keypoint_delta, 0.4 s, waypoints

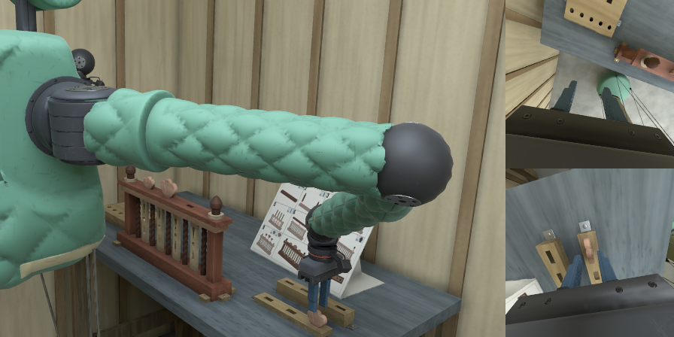R 187 594 1145, 0 100 0, -74 0 -67, 29. L -562 274 1727, 0 100 0, 76 0 -65, 47. Base. Camera 666, 1 22 97, 100 -5 0

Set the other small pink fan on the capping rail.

R500530500499500500499500501 L500500500 B500500500
